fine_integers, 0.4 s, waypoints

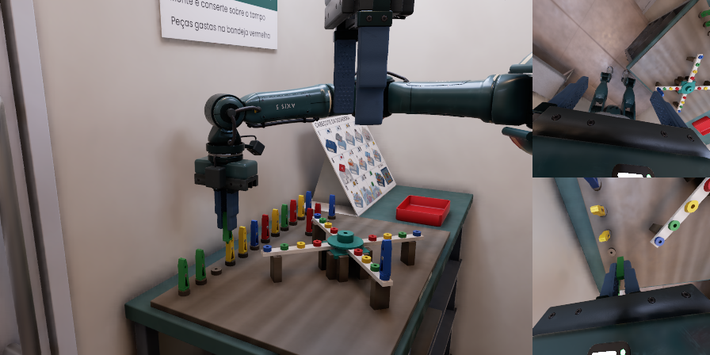R 580 -322 122, 1 0 -100, -89 45 -1, 11. L 416 34 362, 0 0 -100, 0 -100 0, 110. Base. Camera 492 433 387, 2 -97 -23, -100 -1 -1
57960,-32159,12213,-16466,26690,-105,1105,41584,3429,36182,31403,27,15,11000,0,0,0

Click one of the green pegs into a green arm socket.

43897,-26698,15028,-21249,23171,-86,4,41564,3404,36194,31407,28,26,11000,-5,-3,0
